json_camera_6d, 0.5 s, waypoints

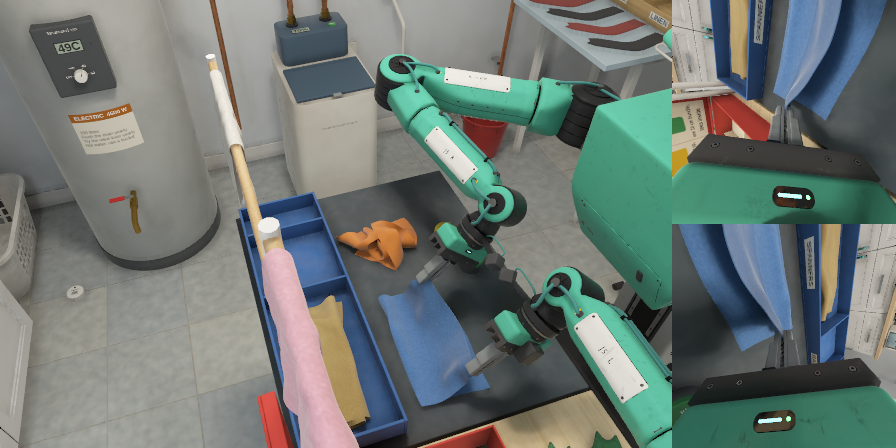R 176 107 1068, -62 67 40, -72 -29 -62, 2. L 241 248 927, -63 66 41, 72 31 62, 2. Base. Camera 923, -5 -70 -71
{"right": {"position": [0.176, 0.107, 1.068], "rotation": [0.300, 0.680, -0.669, -0.725, -0.294, -0.623], "gripper": 0.002}, "left": {"position": [0.241, 0.248, 0.927], "rotation": [-0.285, -0.686, 0.669, 0.721, 0.306, 0.621], "gripper": 0.002}, "base": [0.000, 0.000, 0.000]}

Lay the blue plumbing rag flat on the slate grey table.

{"right": {"position": [0.197, 0.130, 1.100], "rotation": [0.299, 0.682, -0.668, -0.718, -0.300, -0.628], "gripper": 0.000}, "left": {"position": [0.261, 0.271, 0.959], "rotation": [-0.284, -0.683, 0.673, 0.718, 0.313, 0.621], "gripper": 0.000}, "base": [0.000, 0.000, 0.001]}
